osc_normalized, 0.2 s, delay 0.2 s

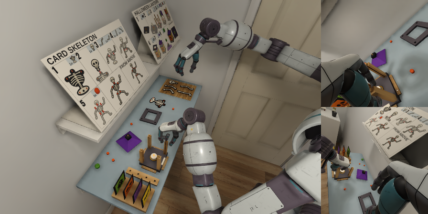R 727 88 422, -1 0 -100, 28 96 0, 45, tips 21 25 153, 30 90 155, 6 91 154. L 574 352 137, -11 19 -98, -85 -53 -1, 17, tips 22 -32 154, 23 -83 155, 9 -54 85. Base. Camera 161 769 958, 55 -48 -69, -63 -77 3

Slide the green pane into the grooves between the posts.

[0.000, 0.000, 0.000, 0.000, 0.000, 0.000, 0.25, 0.000, 0.000, 0.000, 0.000, 0.000, 0.000, 0.000, 0.000, 0.000, 0.000, 0.000, 0.090, 0.000, 0.000, 0.000, 0.75, 0.000, 0.000, 0.000, 0.000, 0.000, 0.000, 0.000, -0.005, 0.008, 0.000, 0.000, 0.000]
